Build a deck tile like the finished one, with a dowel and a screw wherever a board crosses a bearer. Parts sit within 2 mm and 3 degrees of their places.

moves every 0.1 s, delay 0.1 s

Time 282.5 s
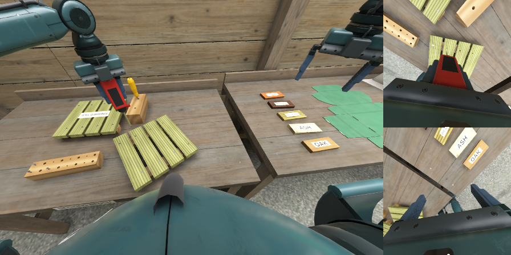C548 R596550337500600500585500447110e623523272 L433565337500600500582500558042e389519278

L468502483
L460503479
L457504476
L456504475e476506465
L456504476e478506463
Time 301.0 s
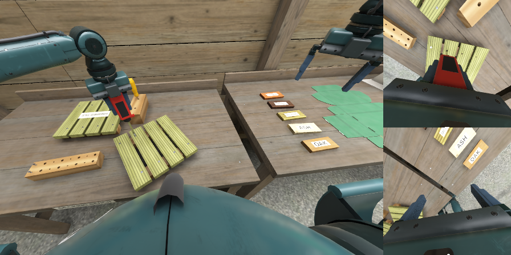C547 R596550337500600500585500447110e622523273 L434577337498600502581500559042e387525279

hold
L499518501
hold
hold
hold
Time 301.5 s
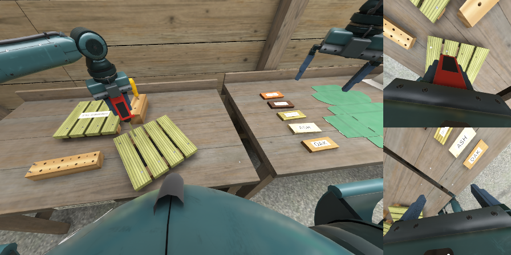C547 R596550337500600500585500447110e622523273 L434577337498600502581500559042e387525279

L499518501
hold
hold
L499518501
hold
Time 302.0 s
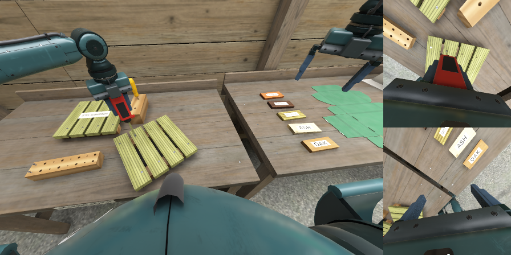C547 R596550337500600500585500447110e622523273 L434578337498600502581500559042e387525279

hold
hold
L499518501
hold
hold
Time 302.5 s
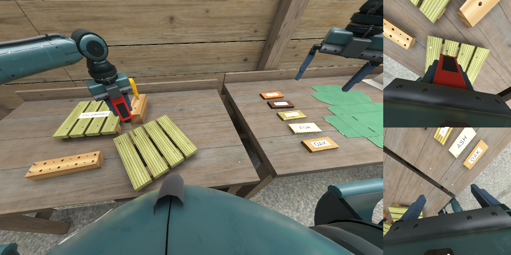C547 R596550338500600500585500447110e622523273 L434578337498600502580500559042e387525279

L499518501
hold
hold
hold
L499518501
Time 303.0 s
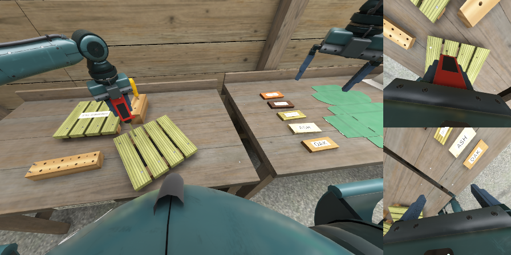C547 R596550337500600500585500447110e622523273 L434578337498600502580500559042e387525279

hold
hold
L499518501
hold
hold
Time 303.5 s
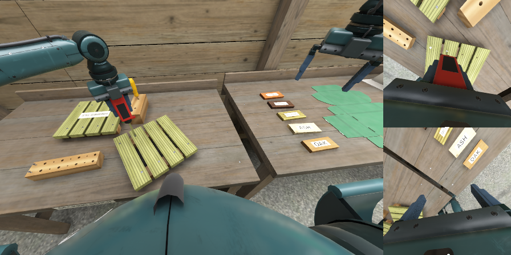C547 R596550338500600500585500447110e622523273 L434579337498600502580500560042e387525279

L499518501
hold
hold
L499518501
hold
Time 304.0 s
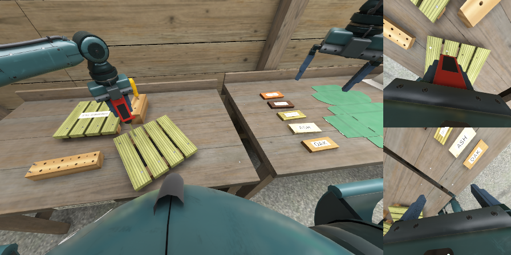C547 R596550337500600500585500447110e622523273 L434579337498600502580500560042e387526279

hold
L499518501
hold
hold
L499518501
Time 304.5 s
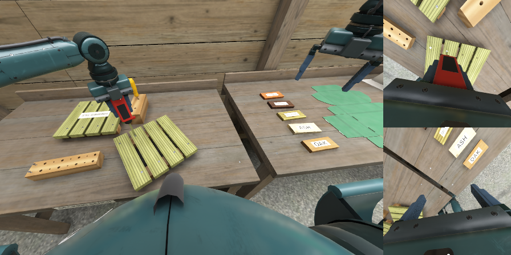C547 R596550337500600500585500447110e622523273 L434580337498600502580500560042e387526279

hold
L499518501
hold
hold
L499519501
hold
L499518501
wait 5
L499509500
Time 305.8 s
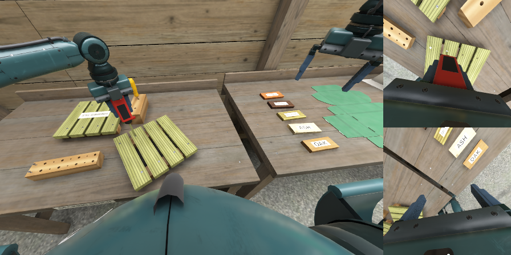C547 R596550338500600500585500447110e622523273 L434580337498600502580500560042e387526279

L499500500
L495492498
L488486495
L474486490
L464491486
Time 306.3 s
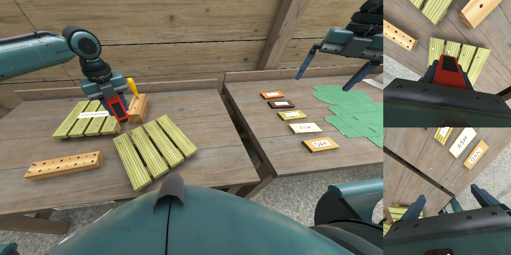C548 R596550337500600500585500447110e622523273 L428575334498600503582500558042e383525274

L456496483
L452498481499500500500e476502466
L450499481e479503467
L450498481e481505466
L450498480499500500500e483507466
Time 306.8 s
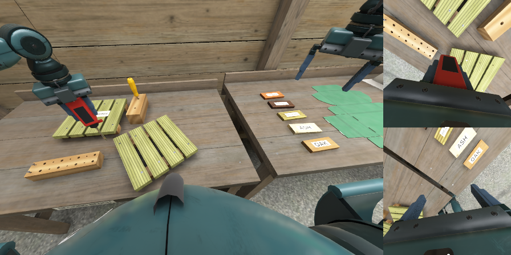C548 R596550337500600500585500447110e623523272 L403574324499600502582500558042e371527256

L450498480e486506468
L450499481e489505471
L450499481499500500500e491506473
L450498480e493505475
L450498480
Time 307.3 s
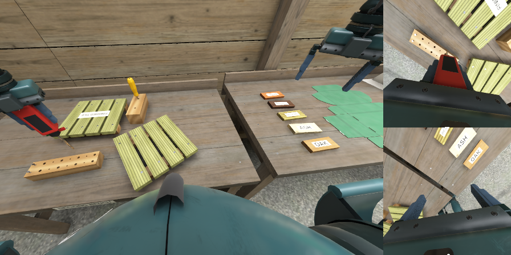C548 R596550337500600500585500447110e623523272 L378574315499600501582500558042e366530243

L450498481500500500500
L452499482
L459500484499499500500
L467501486
L476504490500500500500
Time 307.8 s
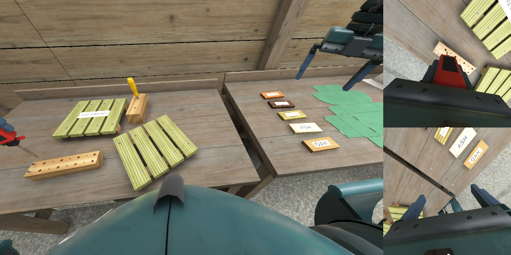C548 R596550337500600500585500447110e623523273 L352573304500600500581500558042e364533232

L483506494
L491504497
hold
hold
hold
